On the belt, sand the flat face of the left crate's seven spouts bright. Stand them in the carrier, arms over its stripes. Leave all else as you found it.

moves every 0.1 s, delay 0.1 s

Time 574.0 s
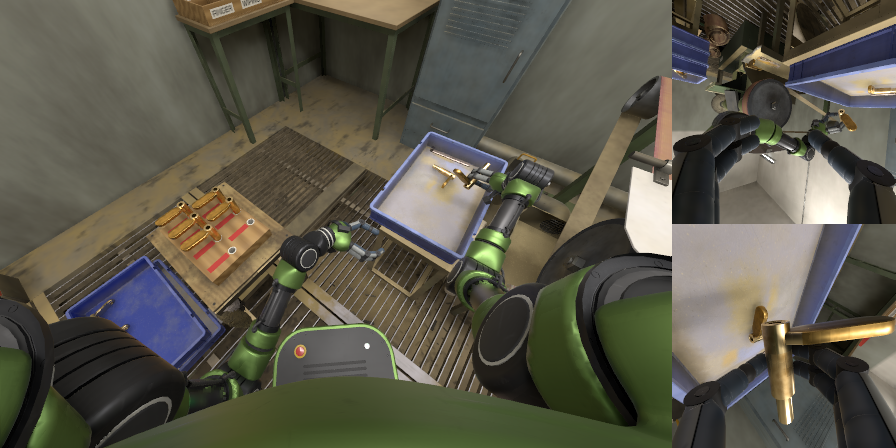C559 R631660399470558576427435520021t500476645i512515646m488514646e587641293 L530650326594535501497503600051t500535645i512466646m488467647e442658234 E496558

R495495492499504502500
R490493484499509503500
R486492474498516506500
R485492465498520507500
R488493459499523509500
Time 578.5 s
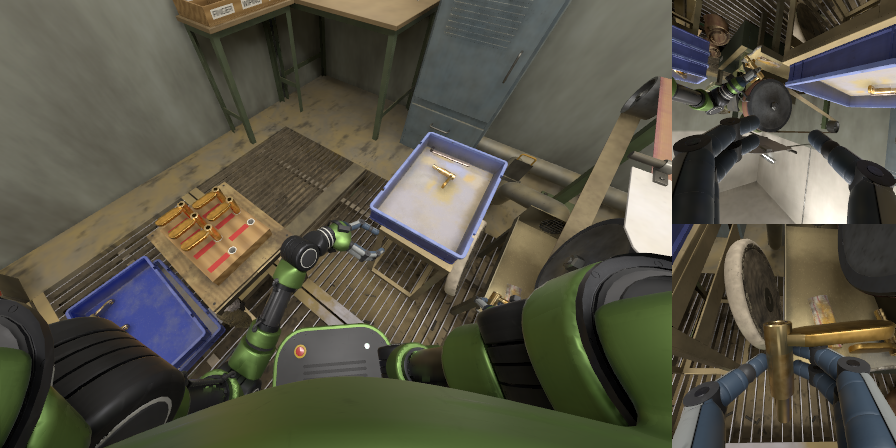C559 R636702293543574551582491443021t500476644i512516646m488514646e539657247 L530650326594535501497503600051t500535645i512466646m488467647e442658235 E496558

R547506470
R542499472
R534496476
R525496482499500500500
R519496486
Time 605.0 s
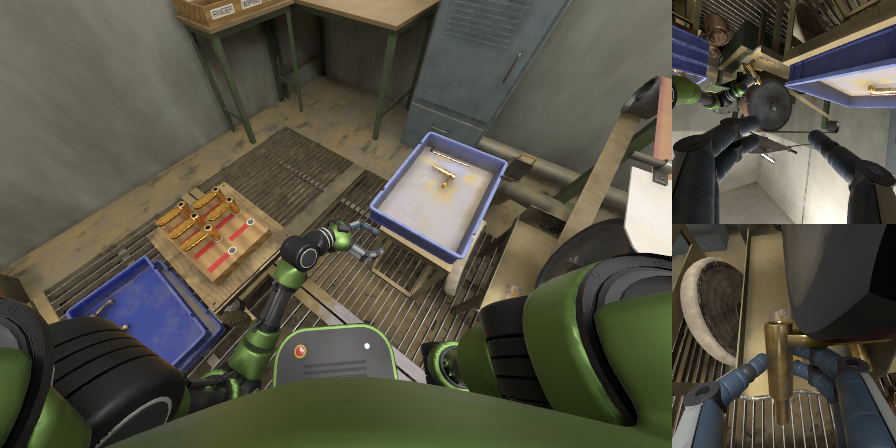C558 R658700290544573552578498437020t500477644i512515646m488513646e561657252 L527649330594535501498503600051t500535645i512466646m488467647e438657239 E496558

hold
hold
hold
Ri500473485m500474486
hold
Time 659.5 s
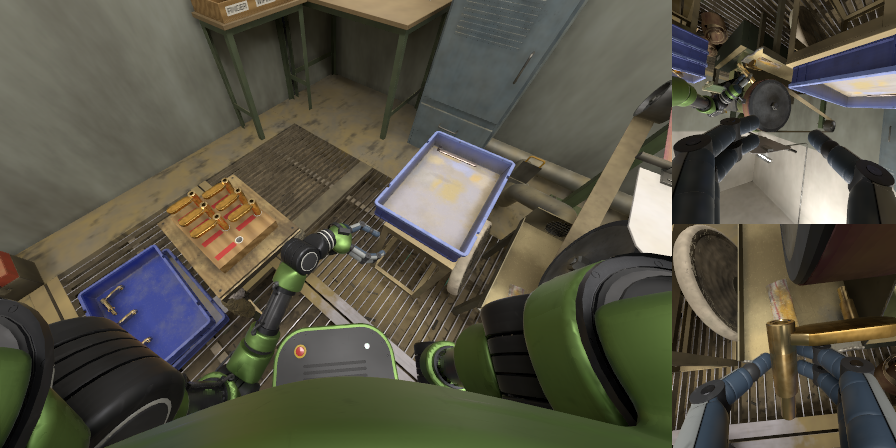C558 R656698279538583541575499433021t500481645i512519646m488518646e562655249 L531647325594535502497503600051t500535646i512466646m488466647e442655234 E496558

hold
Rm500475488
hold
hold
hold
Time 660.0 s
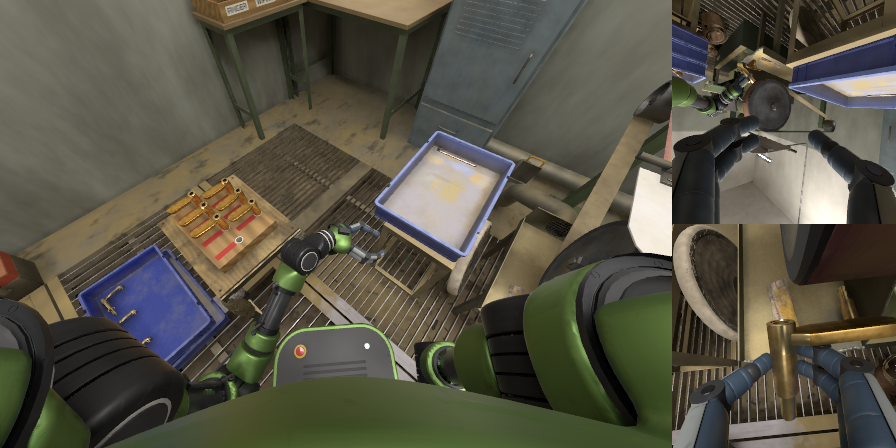C558 R656698279538583541575499433020t500481644i512519646m488518646e562655249 L531647325594535502497503600051t500535646i512466646m488466647e442655234 E496558

hold
hold
hold
hold
hold
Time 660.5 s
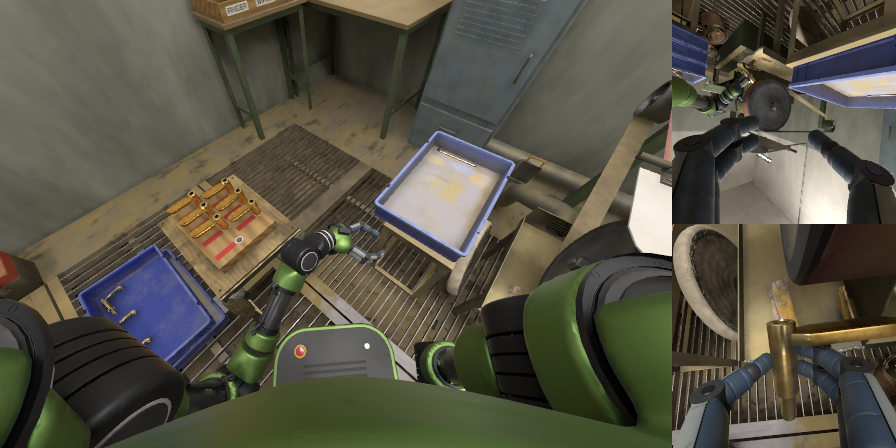C558 R656698279538583541575499433020t500481644i512519646m488518646e562655249 L531647325594535502497503600051t500535646i512466646m488466647e442655234 E496558

hold
hold
hold
hold
hold
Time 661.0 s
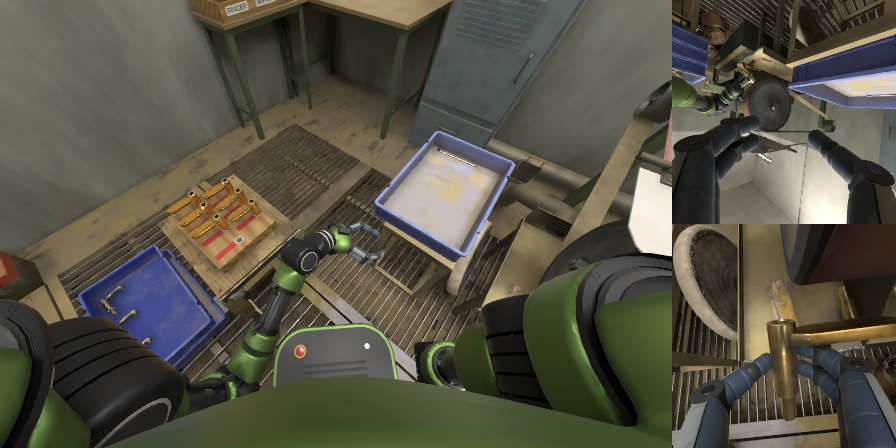C558 R656698279538583541575499433020t500481644i512519646m488518646e562655249 L531647325594535502497503600051t500535646i512466646m488466647e442655234 E496558

hold
hold
hold
hold
hold
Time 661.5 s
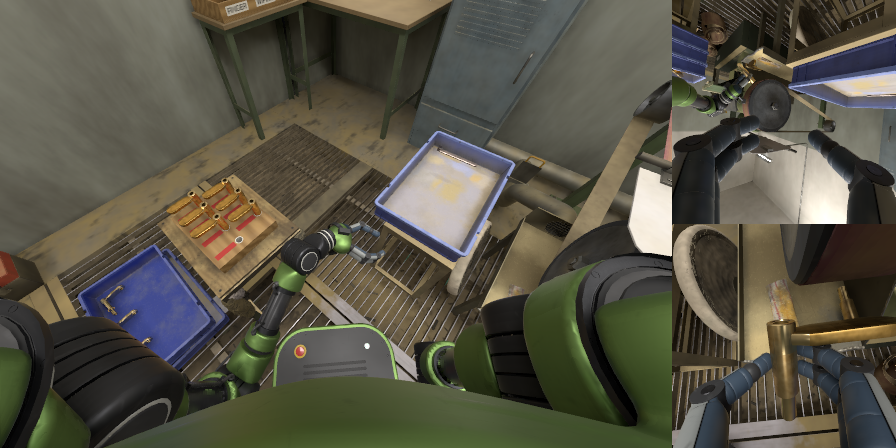C558 R656698279538583541575499433020t500481644i512519646m488518646e562655249 L531647325594535502497503600051t500535646i512466646m488466647e442655234 E496558

hold
hold
hold
R503493506502500498500
R506489511503500497500
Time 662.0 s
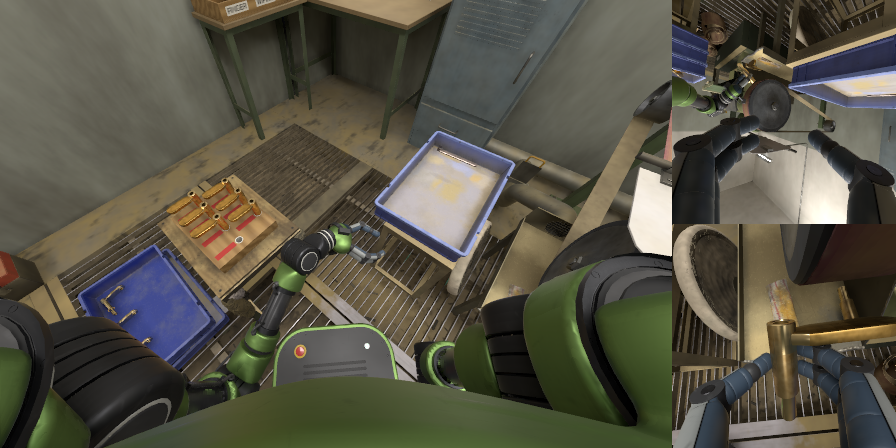C558 R656698279538583541575499433020t500481644i512519646m488518646e562655249 L531647325594535502497503600051t500535646i512466646m488466647e442655234 E496558

R509486514
R509486513
R508488511501499498500i500473487
R507489509
R505491506
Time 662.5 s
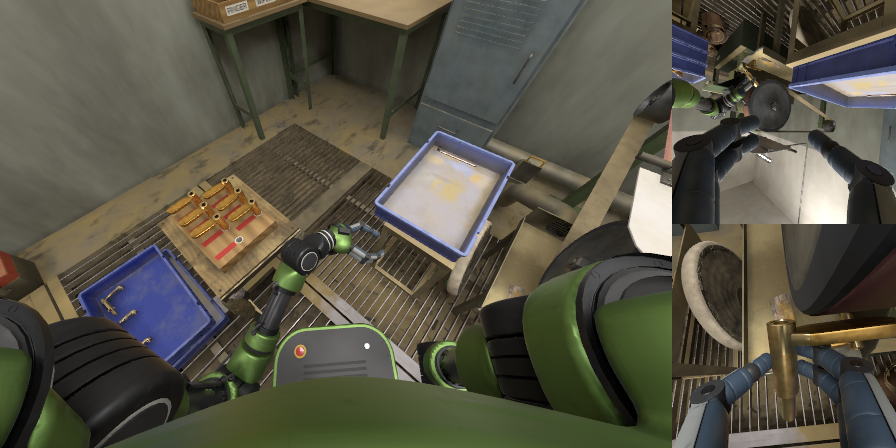C558 R659694284540581544575499434020t500481644i512519646m488518646e564655249 L531647325594535502497503600051t500535646i512466646m488466647e442655234 E496558

R504493504
R502493502
R501493501
hold
R500494500500500499500
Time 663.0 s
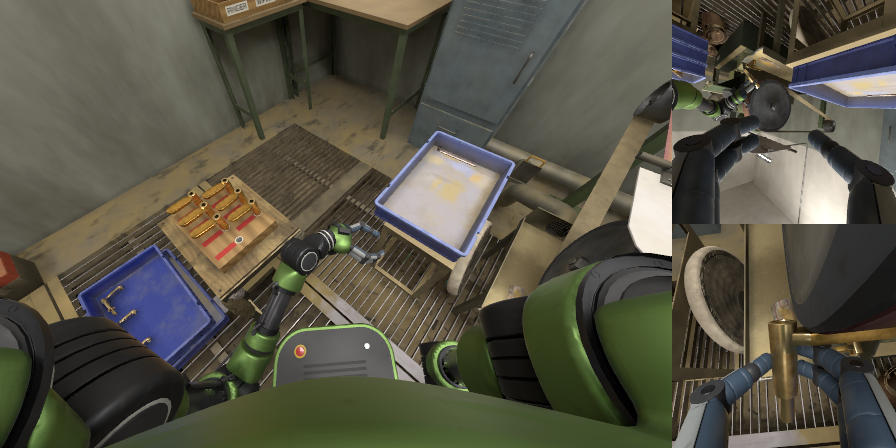C558 R660692286540581544575499434020t500481644i512519647m488518646e565655249 L531647325594535502497503600051t500535646i512466646m488466647e442655234 E496558

hold
R500495500
hold
hold
hold
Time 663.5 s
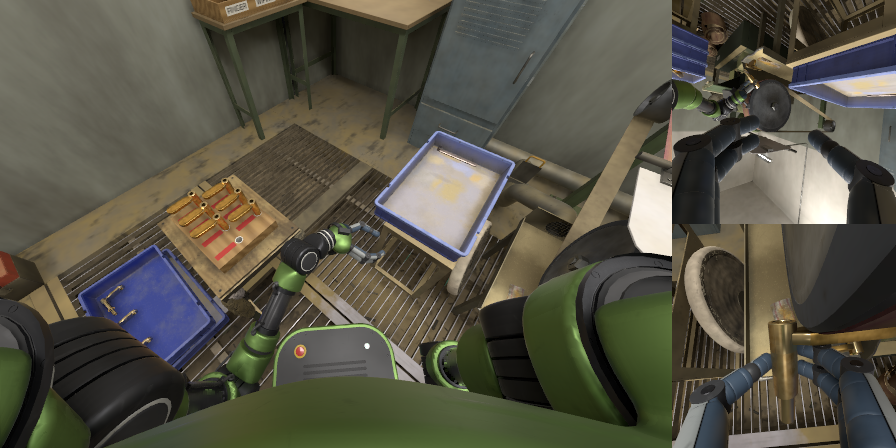C558 R660692286540581544575500433020t500481644i512519647m488518646e565655249 L531647325594535502497503600051t500535646i512466646m488466647e442655234 E496558

hold
hold
hold
hold
hold
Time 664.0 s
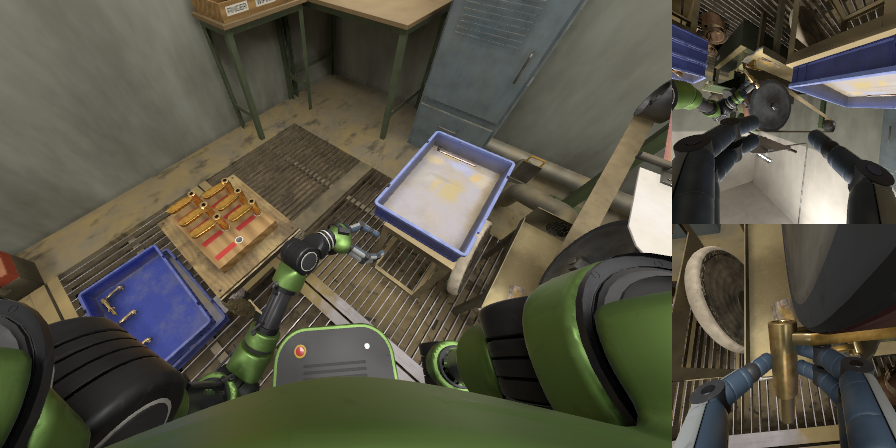C558 R660692286540581544575500433020t500481644i512519647m488518646e565655249 L531647325594535502497503600051t500535646i512466646m488466647e442655234 E496558

R501497500
R501498501
R501499501
R501500501
hold
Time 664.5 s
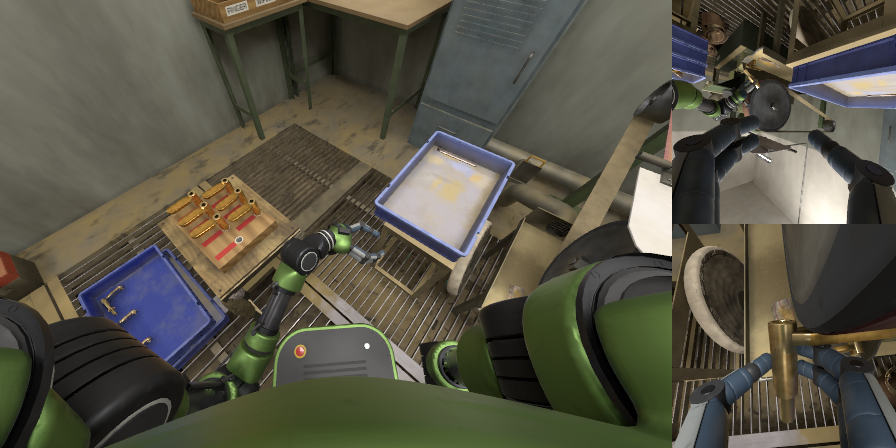C558 R660693286540581544575500433020t500481644i512519647m488518646e565655249 L531647325594535502497503600051t500535646i512466646m488466647e442655234 E496558

hold
hold
R500497500
hold
hold
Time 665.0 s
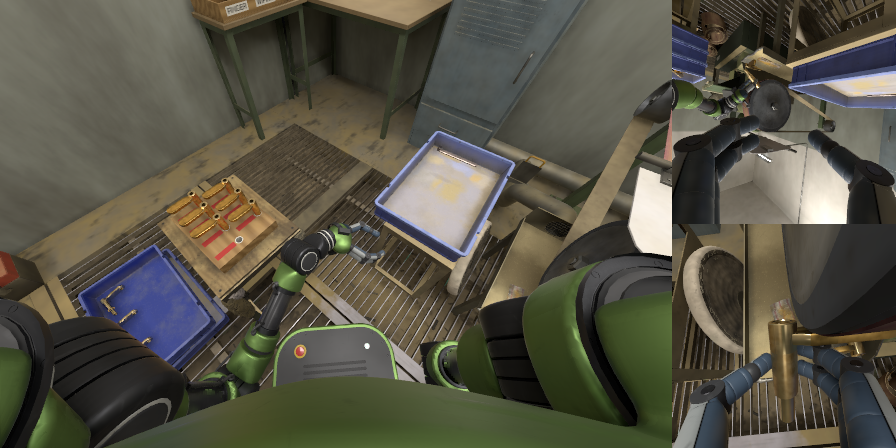C558 R661693286540580544575499433020t500481644i512519647m488518646e565655249 L531647325594535502497503600051t500535646i512466646m488466647e442655234 E496558

Rt500528486i500472486m500475489
hold
hold
hold
hold
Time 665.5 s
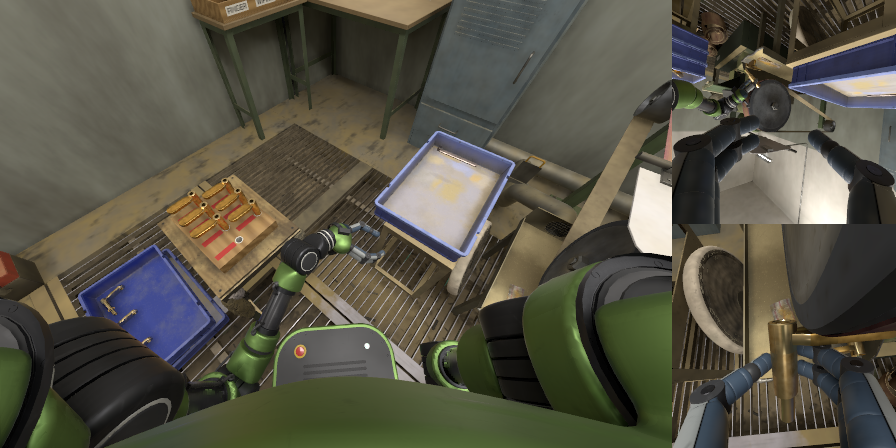C558 R661693286540580544575499433020t500481644i512519646m488518646e566655249 L531647325594535502497503600051t500535646i512466646m488466647e442655234 E496558

hold
hold
hold
hold
hold
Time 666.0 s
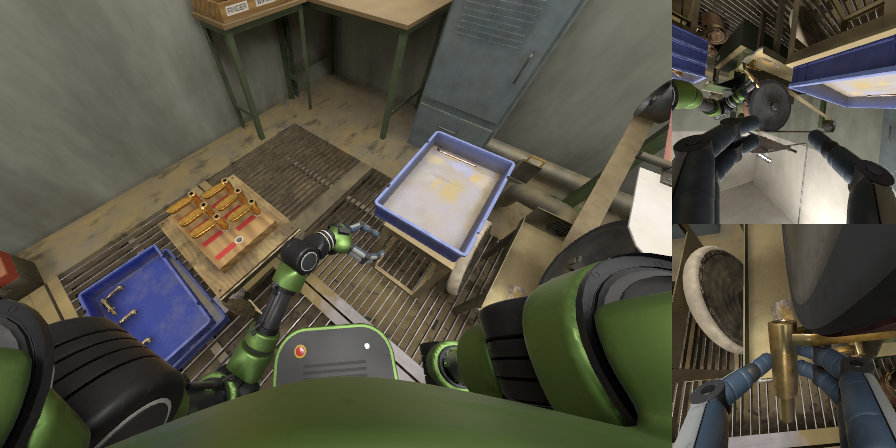C558 R661693286540580544575499433020t500481644i512519646m488518646e566655249 L531647325594535502497503600051t500535646i512466646m488466647e442655234 E496558

hold
hold
hold
hold
hold
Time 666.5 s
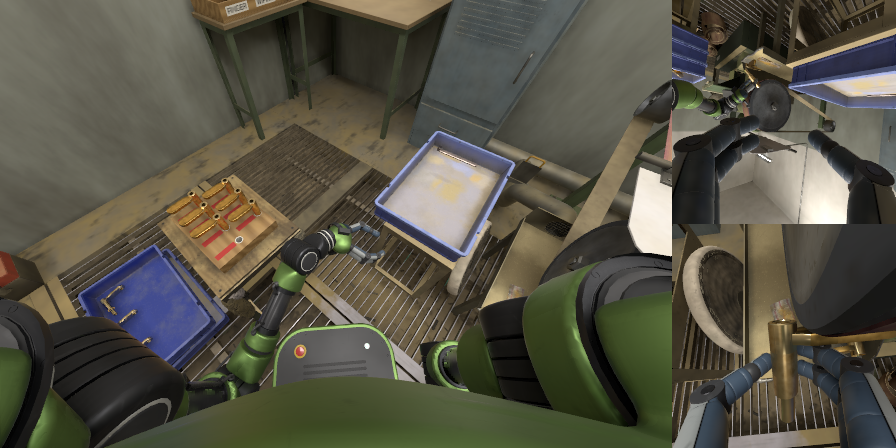C558 R661693286540580544575499433020t500481644i512519646m488518646e566655249 L531647325594535502497503600051t500535646i512466646m488466647e442655234 E496558

hold
hold
hold
hold
hold
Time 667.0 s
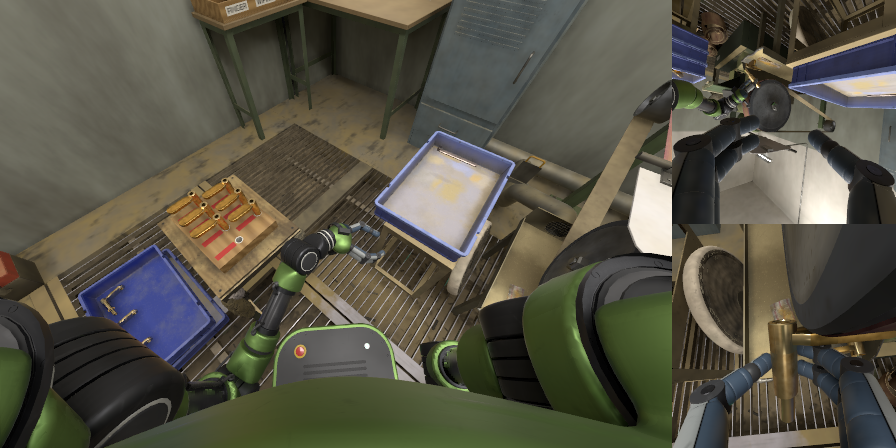C558 R661693286540580544575499433020t500481644i512519646m488518646e566655249 L531647325594535502497503600051t500535646i512466646m488466647e442655234 E496558

hold
hold
hold
hold
hold
